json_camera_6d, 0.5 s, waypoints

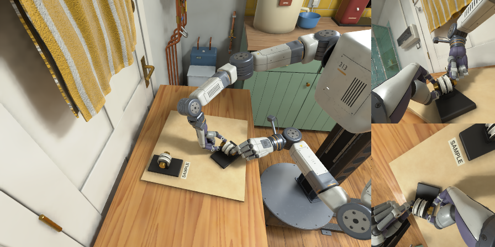R 152 85 849, 90 26 34, -39 84 37, 10, tips 15 29 124, 15 64 125, 7 45 63, -10 42 56, -22 42 51. L 199 115 814, -77 44 46, 58 17 80, 9, tips 16 -30 124, 16 -63 125, 6 -44 63, -10 -42 56, -22 -41 51. Camera 730, -4 -70 -71
{"right": {"position": [0.152, 0.085, 0.849], "rotation": [0.191, 0.468, -0.863, -0.386, 0.844, 0.372], "gripper": 0.010, "thumb": [0.015, 0.029, 0.124], "index": [0.015, 0.064, 0.125], "middle": [0.007, 0.045, 0.063], "ring": [-0.010, 0.042, 0.056], "little": [-0.022, 0.042, 0.051]}, "left": {"position": [0.199, 0.115, 0.814], "rotation": [-0.275, -0.882, 0.382, 0.577, 0.166, 0.799], "gripper": 0.009, "thumb": [0.016, -0.030, 0.124], "index": [0.016, -0.063, 0.125], "middle": [0.006, -0.044, 0.063], "ring": [-0.010, -0.042, 0.056], "little": [-0.022, -0.041, 0.051]}}

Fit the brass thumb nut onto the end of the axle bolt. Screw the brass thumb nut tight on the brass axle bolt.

{"right": {"position": [0.152, 0.086, 0.850], "rotation": [0.176, 0.525, -0.833, -0.295, 0.835, 0.464], "gripper": 0.015, "thumb": [0.015, 0.026, 0.124], "index": [0.015, 0.067, 0.125], "middle": [0.007, 0.044, 0.063], "ring": [-0.010, 0.041, 0.057], "little": [-0.022, 0.041, 0.051]}, "left": {"position": [0.198, 0.116, 0.815], "rotation": [-0.230, -0.865, 0.447, 0.481, 0.298, 0.825], "gripper": 0.015, "thumb": [0.016, -0.026, 0.124], "index": [0.016, -0.067, 0.126], "middle": [0.006, -0.043, 0.065], "ring": [-0.009, -0.041, 0.058], "little": [-0.022, -0.041, 0.052]}}
